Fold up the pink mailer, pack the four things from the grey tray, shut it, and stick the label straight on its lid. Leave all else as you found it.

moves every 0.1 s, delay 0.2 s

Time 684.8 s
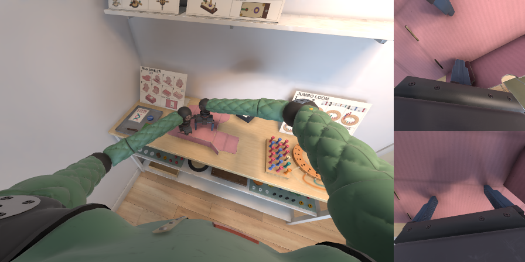C551 R511695420499599488600501496110e600589351 L479692402500600500543500410000e382644322 E508550

L484500528
L472499533
R499508496 L466499526500497500500
R500494497499502504500 L468498519501487500500
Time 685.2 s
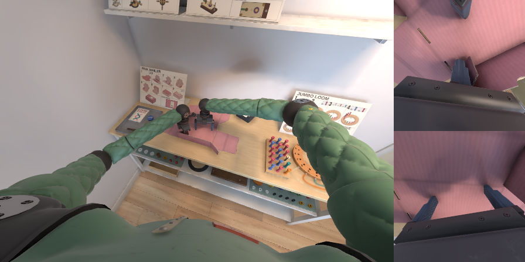C551 R511695420499599488600500496110e600589351 L475692409500600499543499410000e382642324 E508550

R502477499498503504479 L474497516501476500500
R511461505493507504500e507489501 L480497514500470500500
R521453509486511503460e501487503 L484496512500469501500
R530453512479515503460e494493504 L486500511500472501500
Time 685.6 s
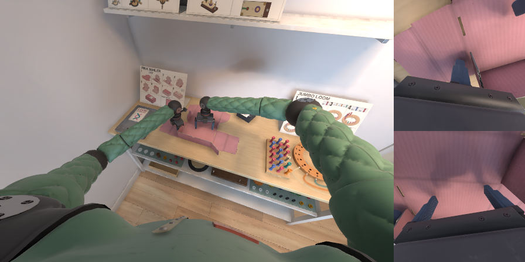C551 R512690419497599486600502493110e603588350 L463692417501600500562499422000e379640322 E508550

R534457515475517504460e486500505 L489503509501478500500
R539473519474514504476 L493507506501487500500
R541490521475509505493 L498507502
R535502517481504505500 L500507499
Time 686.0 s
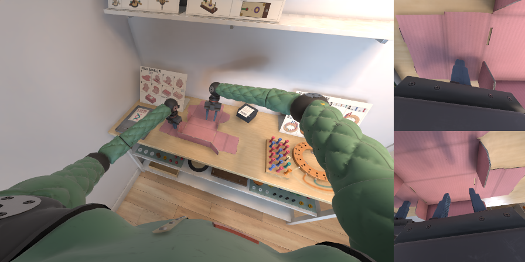C551 R524673425486590459596502472042e605583351 L456693421501600500586499449000e380643320 E508550

R526506511488501504500 L500505499
R521507508491500502500 L501503498
R520507507492500502500 L501503498
R516506504493499502500 L501504498
